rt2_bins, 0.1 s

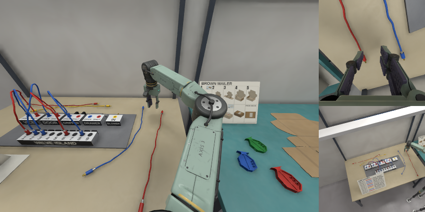R 844 60 109, 8 -3 -100, 41 91 1, 40. Base. Camera 244 3 516, 82 2 -57, 3 -100 0

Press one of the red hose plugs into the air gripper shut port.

0 135 118 123 126 123 142 170 128 128 128
